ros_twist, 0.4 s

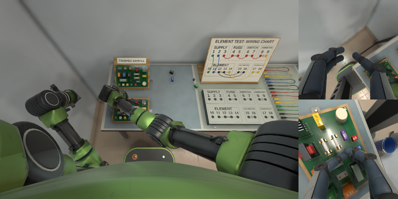R 401 131 1, -37 -27 -89, -90 34 27, 0, tips 0 -10 144, 12 -2 143, -12 13 147. L 362 402 202, 14 39 -91, 74 -65 -17, 19, tips 0 19 145, 12 -18 147, -12 -18 147. Base. Head 0 65. Camera 92 1 851, 42 0 -91, 0 -100 0

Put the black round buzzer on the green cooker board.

right_twist: {linear: {x: 0.001, y: 0.000, z: -0.019}, angular: {x: 0.00, y: 0.00, z: 0.00}}
right_gripper: {position: 0.000}
right_thumb: {thumb_x: 0.000, thumb_y: 0.027, thumb_z: -0.018}
right_index: {index_x: 0.000, index_y: -0.021, index_z: -0.013}
right_middle: {middle_x: 0.000, middle_y: -0.024, middle_z: -0.018}
left_twist: {linear: {x: 0.000, y: 0.000, z: 0.000}, angular: {x: 0.00, y: 0.00, z: 0.00}}
left_gripper: {position: 0.019}
left_thumb: {thumb_x: 0.000, thumb_y: 0.000, thumb_z: 0.000}
left_index: {index_x: 0.000, index_y: 0.000, index_z: 0.000}
left_middle: {middle_x: 0.000, middle_y: 0.000, middle_z: 0.000}
cmd_vel: {linear: {x: 0.000, y: 0.000}, angular: {z: 0.000}}
head: {pan: 0.00, tilt: 0.00}
